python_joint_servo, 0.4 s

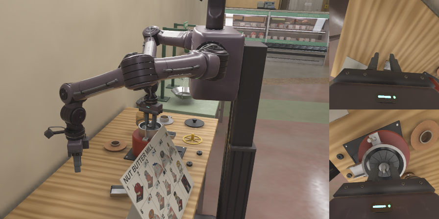R joints 92 32 -119 124 -65 -14 -64, 318 -107 157, 0 0 -100, 89 -45 0, 29. L joints 95 45 -119 78 -66 8 -41, 542 319 174, 0 0 -100, 25 -97 0, 30. Torso joints 820. Base. Camera 187 1230 780, 4 -93 -37, -100 -6 3
right.servo_j([1.609, 0.553, -2.081, 2.165, -1.136, -0.244, -1.125])
right.gripper.move(0.029)
left.servo_j([1.657, 0.784, -2.070, 1.363, -1.149, 0.148, -0.720])
left.gripper.move(0.030)
torso.move(0.820)
base.move(0.000, 0.000, 0.000)

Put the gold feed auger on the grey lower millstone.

right.servo_j([1.608, 0.554, -2.082, 2.166, -1.134, -0.246, -1.126])
right.gripper.move(0.048)
